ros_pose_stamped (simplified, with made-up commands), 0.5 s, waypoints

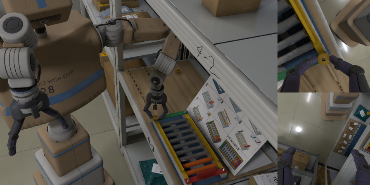R 368 -179 453, 0 0 -100, 0 100 0, 126, tips 0 -74 146, 0 74 147. L 205 385 66, 0 0 -100, -70 -72 0, 24, tips 0 20 146, 0 -20 146. Base. Camera 946 -302 1046, -60 48 -64, 62 79 0
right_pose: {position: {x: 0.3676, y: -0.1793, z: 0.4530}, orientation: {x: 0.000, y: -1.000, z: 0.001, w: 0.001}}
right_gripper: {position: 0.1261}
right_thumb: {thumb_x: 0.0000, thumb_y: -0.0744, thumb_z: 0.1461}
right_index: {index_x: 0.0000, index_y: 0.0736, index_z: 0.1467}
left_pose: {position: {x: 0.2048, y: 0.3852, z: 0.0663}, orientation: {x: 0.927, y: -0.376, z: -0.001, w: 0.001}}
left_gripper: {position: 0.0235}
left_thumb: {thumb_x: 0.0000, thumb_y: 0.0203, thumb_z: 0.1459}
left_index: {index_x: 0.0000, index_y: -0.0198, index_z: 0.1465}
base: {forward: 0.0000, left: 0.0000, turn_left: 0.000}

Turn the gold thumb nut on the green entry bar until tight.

right_pose: {position: {x: 0.3676, y: -0.1794, z: 0.4530}, orientation: {x: 0.000, y: -1.000, z: 0.001, w: 0.001}}
left_pose: {position: {x: 0.2043, y: 0.3852, z: 0.0667}, orientation: {x: 0.999, y: -0.040, z: -0.001, w: 0.001}}
left_gripper: {position: 0.0305}
left_thumb: {thumb_x: 0.0000, thumb_y: 0.0233, thumb_z: 0.1460}
left_index: {index_x: 0.0000, index_y: -0.0226, index_z: 0.1466}
